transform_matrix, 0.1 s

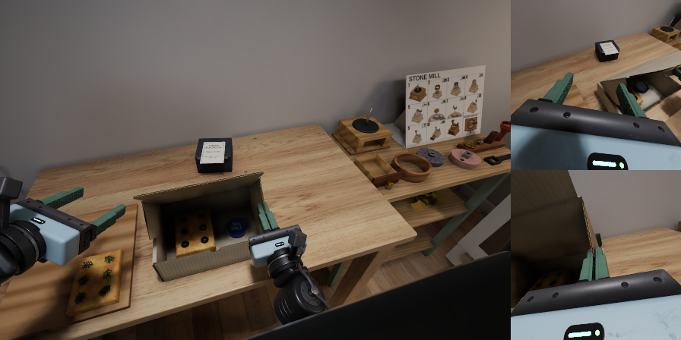R 431 -140 132, 100 1 5, 1 -100 0, 2. L 455 178 236, 80 -43 -41, -55 -81 -22, 80. Base. Camera 95 -23 585, 71 -21 -68, -28 -96 0
right matrix: -0.046 0.006 0.999 0.431 0.005 -1.000 0.006 -0.140 0.999 0.005 0.046 0.132; gripper: 0.002
left matrix: 0.236 -0.547 0.803 0.455 -0.397 -0.809 -0.434 0.178 0.887 -0.217 -0.408 0.236; gripper: 0.080
base: 0.000 0.000 0.000

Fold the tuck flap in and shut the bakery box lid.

right matrix: -0.038 0.003 0.999 0.432 0.000 -1.000 0.003 -0.141 0.999 0.000 0.038 0.130; gripper: 0.000
left matrix: 0.283 -0.641 0.713 0.471 -0.535 -0.723 -0.437 0.170 0.796 -0.258 -0.548 0.260
